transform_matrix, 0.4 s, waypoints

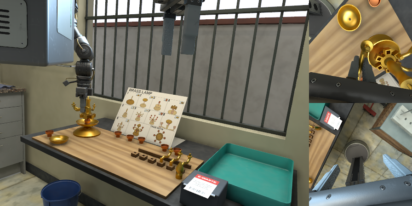R 350 -164 466, 0 0 -100, 0 -100 0, 110. L 135 589 170, -1 0 -100, 17 99 0, 10. Camera 215 -570 437, 24 95 -18, 97 -23 8
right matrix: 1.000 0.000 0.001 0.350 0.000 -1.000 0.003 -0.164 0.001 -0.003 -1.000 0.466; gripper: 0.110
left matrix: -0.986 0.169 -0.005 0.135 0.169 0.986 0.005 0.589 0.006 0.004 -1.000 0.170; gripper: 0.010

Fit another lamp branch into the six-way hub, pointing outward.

right matrix: 1.000 0.000 0.001 0.351 0.000 -1.000 0.002 -0.164 0.001 -0.002 -1.000 0.466
left matrix: -0.972 -0.234 -0.013 0.091 -0.234 0.972 0.004 0.653 0.011 0.007 -1.000 0.173; gripper: 0.000
